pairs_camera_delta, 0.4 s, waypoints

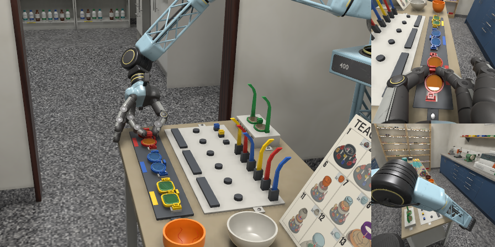R -117 20 1403, 19 83 -52, -96 6 -26, 13, tips 0 -21 176, 30 97 175, 0 15 178, -30 97 175. Base. Camera 630, 3 -91 -41

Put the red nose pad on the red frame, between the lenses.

position x=+0 y=+2 z=+1 rotation rx=+0.0 ry=-0.1 rz=+0.0 grip=-1 thumb thumb_x=+0 thumb_y=-1 thumb_z=+0 index index_x=+0 index_y=+0 index_z=+0 middle middle_x=+0 middle_y=+1 middle_z=+0 ring ring_x=+0 ring_y=-1 ring_z=+0 | base forward=+0 left=+0 turn_left=+0.0
